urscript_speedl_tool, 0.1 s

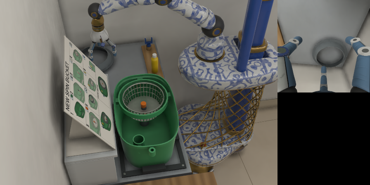R -242 1219 1468, 0 100 0, -97 0 25, 122, tips 0 -69 147, 60 35 147, -60 35 147. Base. Camera 1386, -3 72 69, 100 4 0

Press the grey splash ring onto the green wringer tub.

speedl(in_tool([-0.121, 0.107, 0.068, 0.01, 0.01, -0.77]), a=5)
rq_move(36)
set_thumb([0.000, 0.000, 0.000])
set_index([0.000, 0.000, 0.000])
set_middle([0.000, 0.000, 0.000])
set_base([0.000, 0.000, 0.00])
